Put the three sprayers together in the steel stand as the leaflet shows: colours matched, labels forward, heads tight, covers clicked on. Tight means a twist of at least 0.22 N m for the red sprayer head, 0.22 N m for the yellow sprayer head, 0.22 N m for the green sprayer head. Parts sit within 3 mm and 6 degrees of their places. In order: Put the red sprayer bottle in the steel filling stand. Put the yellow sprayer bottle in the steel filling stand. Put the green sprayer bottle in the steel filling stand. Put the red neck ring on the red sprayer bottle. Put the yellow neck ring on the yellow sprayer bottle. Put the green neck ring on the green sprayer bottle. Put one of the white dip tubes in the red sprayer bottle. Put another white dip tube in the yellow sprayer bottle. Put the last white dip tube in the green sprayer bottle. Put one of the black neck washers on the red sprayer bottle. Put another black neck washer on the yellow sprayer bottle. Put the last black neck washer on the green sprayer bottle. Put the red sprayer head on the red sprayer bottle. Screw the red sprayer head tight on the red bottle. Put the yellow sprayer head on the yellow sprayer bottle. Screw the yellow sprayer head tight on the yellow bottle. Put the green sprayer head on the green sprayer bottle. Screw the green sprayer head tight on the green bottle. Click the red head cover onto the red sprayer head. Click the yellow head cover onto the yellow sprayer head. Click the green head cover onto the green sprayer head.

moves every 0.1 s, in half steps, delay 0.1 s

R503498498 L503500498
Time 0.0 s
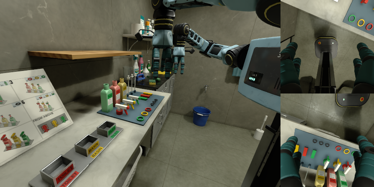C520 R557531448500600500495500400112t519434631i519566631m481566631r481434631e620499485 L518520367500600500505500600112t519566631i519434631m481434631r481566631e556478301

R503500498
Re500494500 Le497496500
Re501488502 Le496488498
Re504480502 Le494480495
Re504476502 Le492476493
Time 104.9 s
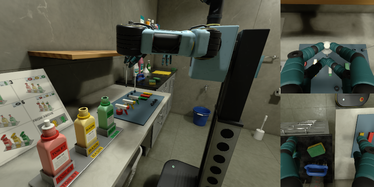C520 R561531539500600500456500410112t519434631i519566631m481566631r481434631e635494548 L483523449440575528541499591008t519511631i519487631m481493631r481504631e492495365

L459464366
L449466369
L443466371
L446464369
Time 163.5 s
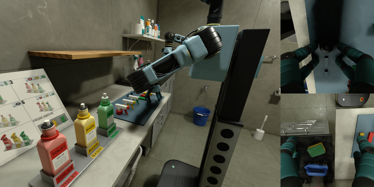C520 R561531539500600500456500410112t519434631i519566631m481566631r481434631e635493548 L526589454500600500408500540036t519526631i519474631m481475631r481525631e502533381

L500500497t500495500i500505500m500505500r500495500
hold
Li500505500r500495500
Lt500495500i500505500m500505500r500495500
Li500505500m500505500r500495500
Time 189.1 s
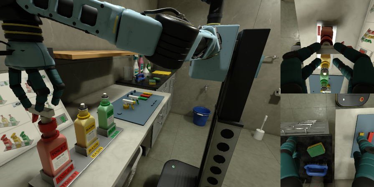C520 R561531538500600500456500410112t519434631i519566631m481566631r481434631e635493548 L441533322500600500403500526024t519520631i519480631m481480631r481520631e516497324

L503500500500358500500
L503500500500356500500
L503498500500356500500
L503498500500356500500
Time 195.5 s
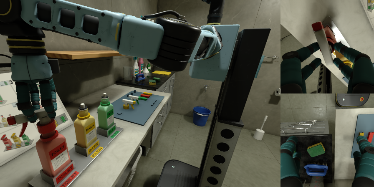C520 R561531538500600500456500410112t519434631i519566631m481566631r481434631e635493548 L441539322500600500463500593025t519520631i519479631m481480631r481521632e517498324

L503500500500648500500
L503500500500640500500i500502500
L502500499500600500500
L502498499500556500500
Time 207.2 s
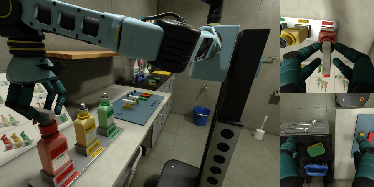C520 R561531538500600500456500410112t519434631i519566631m481566631r481434631e635493548 L441540322500600500466500406024t519520631i519480631m481480631r481520631e517499323

hold
hold
hold
L504498502
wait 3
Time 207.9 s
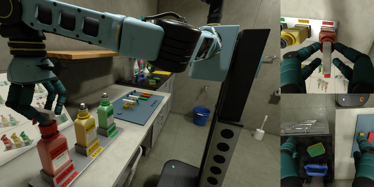C520 R561531538500600500456500410112t519434631i519566631m481566631r481434631e635493548 L442540323500600500466500406024t519520631i519480631m481480631r481520631e517499323

hold
Lt500495500i500505500m500504500r500495500
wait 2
Lt500495500i500505500m500504500r500495500
Lt500495500i500505500r500495500
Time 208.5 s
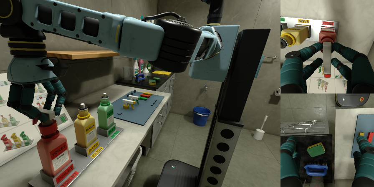C520 R561531538500600500456500410112t519434631i519566631m481566631r481434631e635493548 L442540323500600500466500406016t519516631i519484631m481483631r481516631e517499323

Lt499500500i500500499m500504501r500499500
Lt500496498i500507497m500505498r500494497
Lt500487494i500522490m500519491r500480490
Lt500478489i500533481m500530482r500468481
Lt500476487i500536478m500533479r500465478
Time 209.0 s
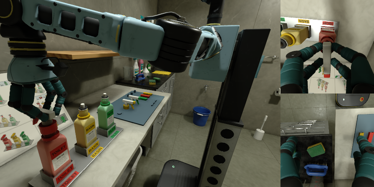C520 R561531538500600500456500410112t519434631i519566631m481566631r481434631e635493548 L442540323500600500466500406012t519513631i519486631m481486631r481513631e517499323

L503496500500520500500i500535478
L503496500500560500500
L503498500500596500500
L503498500500618500500
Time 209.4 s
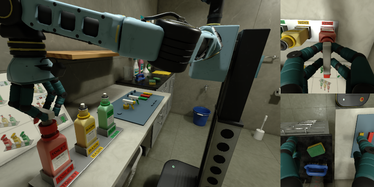C520 R561531538500600500456500410112t519434631i519566631m481566631r481434631e635493548 L441540323500600500456500410010t518512630i519487631m481487630r481512630e517499323

L503498500500626500500
L503498500500628500500
L503498500500630503500
L503498500500630503500
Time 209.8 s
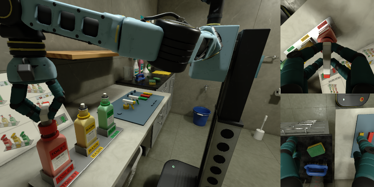C520 R561531538500600500456500410112t519434631i519566631m481566631r481434631e635493548 L441540323501600500410501457010t518512630i519487631m481487630r481512630e517499324

L503498500500630500500
L503498500500630500500
L503498500500630500500
L503498500500630503500
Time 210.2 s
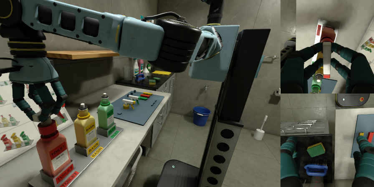C520 R561531538500600500456500410112t519434631i519566631m481566631r481434631e635493548 L442540323500600500404500528010t518512630i519487631m481487630r481512630e517499324

L503498500500630503500
L503498500500628500500
L503498500500628500500
L502498499500628500500
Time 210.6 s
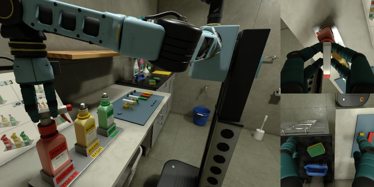C520 R561531538500600500456500410112t519434631i519566631m481566631r481434631e635493548 L442540323500600500447500585010t518512630i519487631m481487630r481512630e517499323

L503498500501624502500
L503498500501616502500
L503498500501600502500
L503498500498580501500
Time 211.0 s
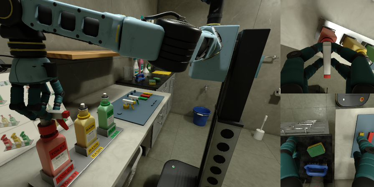C520 R561531538500600500456500410112t519434631i519566631m481566631r481434631e635493548 L442540323500600500514500599010t519512630i519487631m481487630r481512630e517499323

L501498502498560501500
L501498502500544500500
L501498502500530500500t500479489i500536477
hold
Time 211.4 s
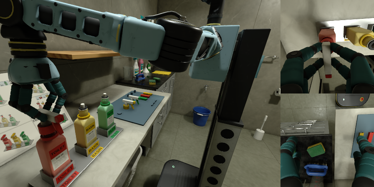C520 R561531538500600500457500410112t519434631i519566631m481566631r481434631e635493548 L442540322500600499549500587010t519511630i519485631m481488630r481514631e517499323

hold
L503498500501506502500
hold
hold
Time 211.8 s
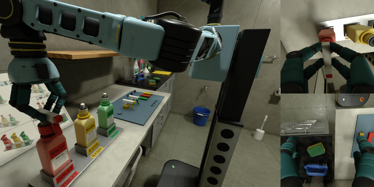C520 R561531538500600500456500410112t519434631i519566631m481566631r481434631e635493548 L442540322500600499554500584010t519510630i519485631m481488630r481514631e517499323

L501498502
Lt500485493i500530484m500524487r500472485
Lt500495498i500511496m500509496r500490496
Lt500501500i500499500m500499500r500501500
Lt500503500i500497500m500497500r500503500
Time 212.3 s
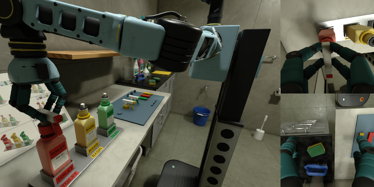C520 R561531538500600500456500410112t519434631i519566631m481566631r481434631e635493548 L442540323500600500555500584011t519511630i519484631m481488630r481515631e517499323

Lt500505500i500495500m500495500r500504500
Lt499511500i500493499m500490500r500507499
Lt499509501i500493499m500492501r500507500
Li500497500m500494501r500504500
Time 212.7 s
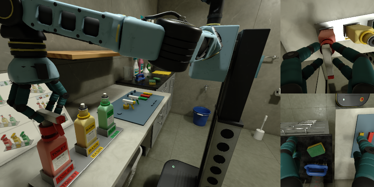C520 R561531538500600500456500410112t519434631i519566631m481566631r481434631e635493548 L441540323500600500556500583025t519519630i519478631m481481630r481521631e517499323

hold
Li500501500
Lt500501500i500501500
hold
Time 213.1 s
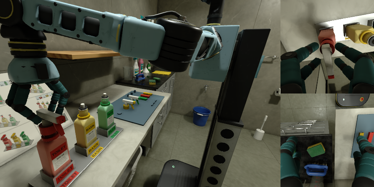C520 R561531538500600500456500410112t519434631i519566631m481566631r481434631e635493548 L441540323500600500556500583030t518522631i519476631m481478631r481524631e517499323

hold
L504472502m500499500
L507448510
L517444544500498500500
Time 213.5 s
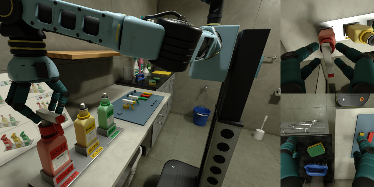C520 R561531538500600500456500410112t519434631i519566631m481566631r481434631e635493548 L442539323500600500556500583031t518523631i519476631m481477631r481524631e517499323

L530458582
L541478614499496498500
L547488629500494500500
L551494634502494499500
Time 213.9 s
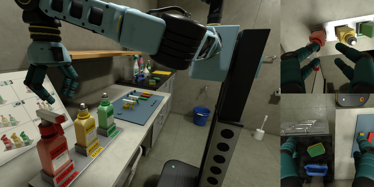C520 R561531538500600500456500410112t519434631i519566631m481566631r481434631e635493548 L446532335499600499555501584031t518523631i519476631m481477631r481524631e518497322

L552496635502494499500
L550498637503494498500
L550498637503494498500
L550498637503494498500e466516528
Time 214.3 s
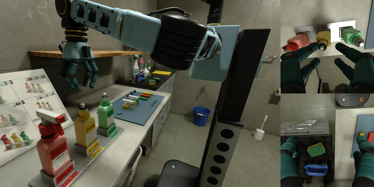C520 R561531538500600500456500410112t519434631i519566631m481566631r481434631e635493548 L453531357499600499552501586031t518523631i519477631m481477631r481524631e519497322

L549498638502494499500e458520538
L549500638502494499500e453526547
L549504635e449526555
L548518633502494499500e453524554
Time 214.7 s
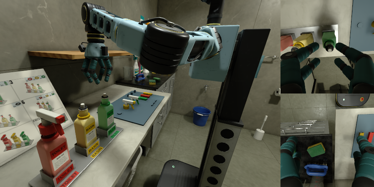C520 R561531538500600500456500410112t519434631i519566631m481566631r481434631e635493548 L461531379500600499549501587031t518523631i519477631m481477631r481524631e513501327

L547534629e454520559
L544554621503494500500e459528560
L542568615503494500500
L540580609503494500500
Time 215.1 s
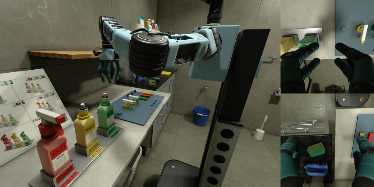C520 R561531539500600500456500410112t519434631i519566631m481566631r481434631e635493548 L468537400500600499546501589031t518523631i519477631m481477631r481524631e505505336

L539584608502494499500
L540586605502494499500
L540588605
L540590605503494500500
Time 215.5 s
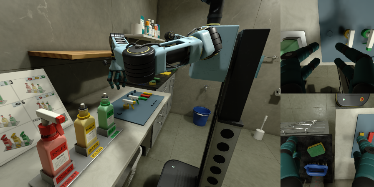C520 R561531539500600500456500410112t519434631i519566631m481566631r481434631e635493548 L474551418500600499543501590031t518523631i519477631m481477631r481524631e500512347

L539588600
L533580585
L526568566501498502500
L517546540
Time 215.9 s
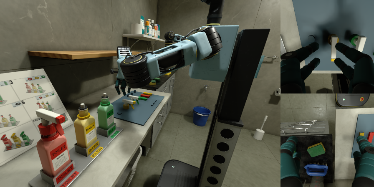C520 R561531539500600500456500410112t519434631i519566631m481566631r481434631e635493548 L479564433500600499541501591031t518523631i519477631m481477631r481524631e498519359

L509526519
hold
hold
hold
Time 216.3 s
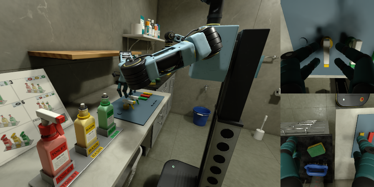C520 R561531539500600500456500410112t519434631i519566631m481566631r481434631e635493548 L480569437500600499540501591031t518523631i519477631m481477631r481524631e498522363

hold
hold
hold
L499500496
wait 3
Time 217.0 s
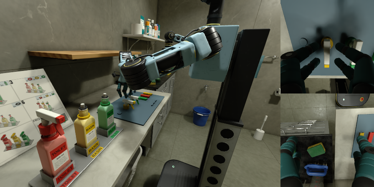C520 R561531539500600500456500410112t519434631i519566631m481566631r481434631e635493548 L480569437500600499541501591031t518523631i519477631m481477631r481524631e498522363

hold
L505522494
L507544492
L510556493
L508552494
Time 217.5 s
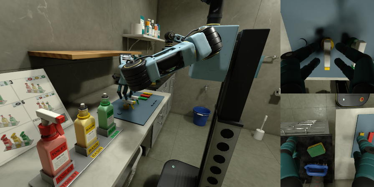C520 R561531539500600500456500410112t519434631i519566631m481566631r481434631e635493548 L481573436500600499541501591031t518523631i519477631m481477631r481524631e499523363

L505534496
hold
L500506497
hold
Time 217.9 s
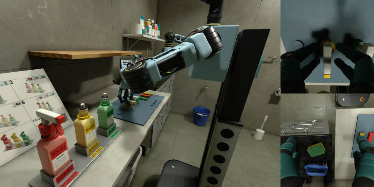C520 R561531539500600500456500410112t519434631i519566631m481566631r481434631e635493548 L481579436500600499541501591031t518523631i519477631m481477631r481524631e500525362

hold
hold
Lt500495500i500505500m500504500r500495500
hold
Lt500495500i500505500m500504500
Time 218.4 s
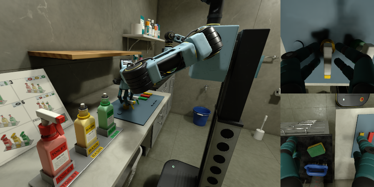C520 R561531539500600500456500410112t519434631i519566631m481566631r481434631e635493548 L481579436500600499541501591027t518521631i519478631m481478631r481522631e500525362

Lt500495500i500505500m500504500r500495500
Lt500495500i500505500m500504500r500495500
Lt500495500i500505500m500504500
Lt500495500i500505500m500504500r500495500
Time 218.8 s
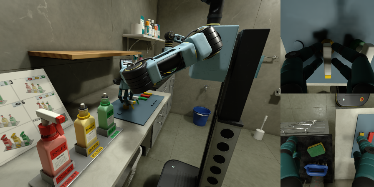C520 R561531539500600500456500410112t519434631i519566631m481566631r481434631e635493548 L481579436500600499541501591015t518515631i519484631m481483631r481516631e500525362

Lt501500500i500501500m500504500r500495500
Lt500501500m500504500r500501500
Lt500495498i500507497m500505498r500495498
Lt500490497i500513495m500510496r500489496
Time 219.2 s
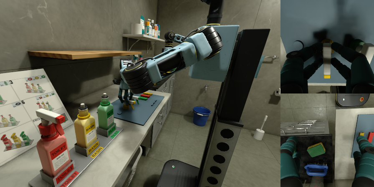C520 R561531539500600500456500410112t519434631i519566631m481566631r481434631e635493548 L481579436500600499541501591015t519515631i519484632m481485631r481515632e500525362

Lt500487495i500518493m500514494r500482493
L502484499m500514494r500483493
L502458499i500518493r500485493
L502424499
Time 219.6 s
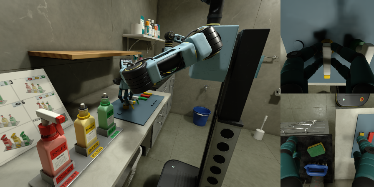C520 R561531539500600500456500410112t519434631i519566631m481566631r481434631e635493548 L481578436500600499541501591011t519512631i519486631m481486631r481513631e500525362

L502394496
L497380480500496500500
L490382453500488500500e487438465
L482394424500482500500
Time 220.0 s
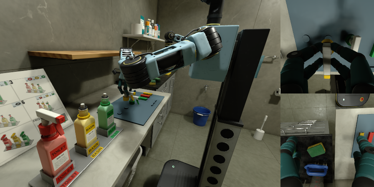C520 R561531539500600500456500410112t519434631i519566631m481566631r481434631e635493548 L481562435499600500539500592011t519512631i519486631m481486631r481513631e498520361

L477406401500476500500
L475416387499474498500
L474420383499472498500
L473422381499472498500
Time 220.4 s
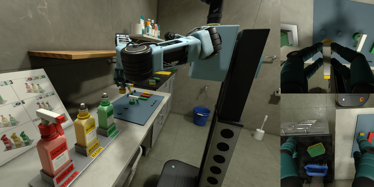C520 R561531539500600500456500410112t519434631i519566631m481566631r481434631e635493548 L477547420499600500527500596011t519512631i519486631m481486631r481513631e499511350

L471420382499472498500
L471424380499472498500
L472432377499472498500
L471446372499472498500
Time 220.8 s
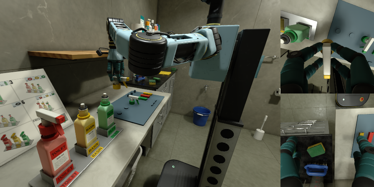C520 R561531539500600500456500410112t519434631i519566631m481566631r481434631e635493548 L472535401500600500512500599011t519512631i519486631m481486631r481513631e504504337

L469464366499472498500
L467480363497470500500
L467492360498470501500
L467498360498472501500
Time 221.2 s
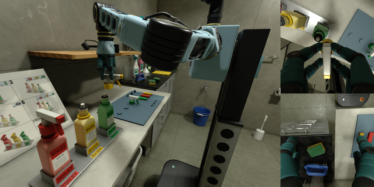C520 R561531538500600500456500410112t519434631i519566631m481566631r481434631e635493548 L467529380500600500496500600011t519512631i519486631m481486631r481513631e514498326

L467500360498472501500t500490496m500515494
L471502372498474501500
L474502390498478501500
L482500421498484501500
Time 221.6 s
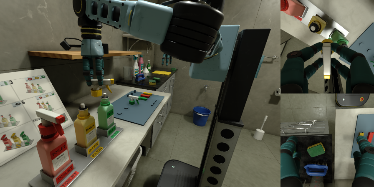C520 R561531538500600500456500410112t519434631i519566631m481566631r481434631e635493548 L461529358500600500481500598011t519512631i519486631m481486631r481513631e523494319

L491500454
hold
hold
hold
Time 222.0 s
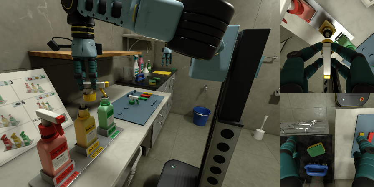C520 R561531538500600500456500410112t519434631i519566631m481566631r481434631e635493548 L459529350500600500475500597011t519512631i519486631m481486631r481513631e526492317

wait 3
L503498500
hold
hold
L482508496498502501500
L465518493497504502500
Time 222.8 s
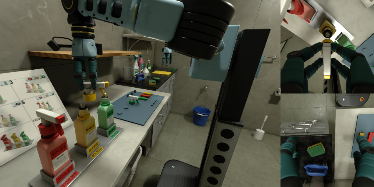C520 R561531538500600500456500410112t519434631i519566631m481566631r481434631e635493548 L459529350500600500475500597011t519512631i519486631m481486631r481513631e526492317

L462530493
L475538496
L489536498498502501500
L499530498
